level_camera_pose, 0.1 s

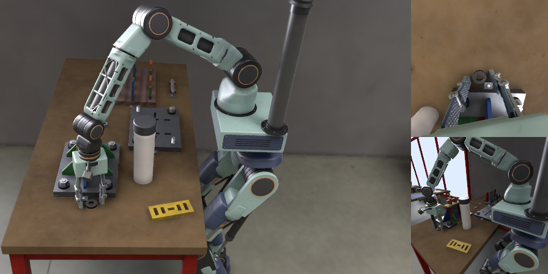R -258 1071 1156, -1 100 0, -93 -1 -37, 54. Base. Camera 1839, 6 56 82, 99 -10 0
R436768539499600500407499463054 B500500500

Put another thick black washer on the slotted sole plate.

R435768539499600500407499463027
